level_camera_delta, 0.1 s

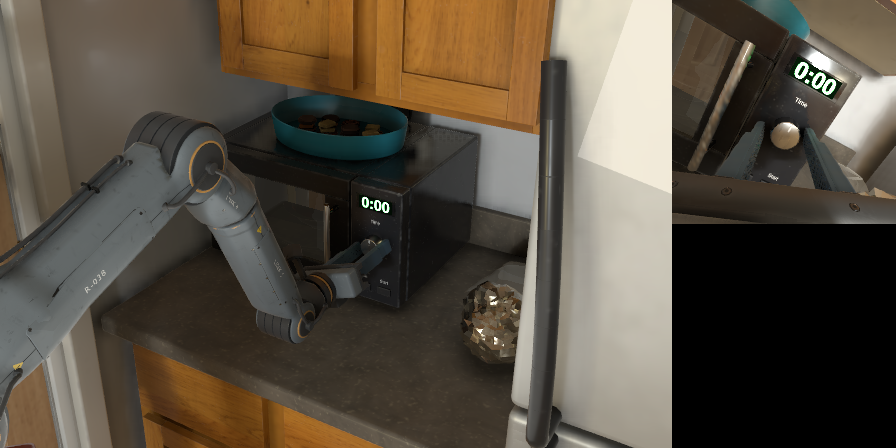R 62 781 1416, 54 0 84, 79 -35 -51, 56. Camera 1797, 0 46 89, 100 0 0

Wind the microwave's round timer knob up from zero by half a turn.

R500499500499500501460
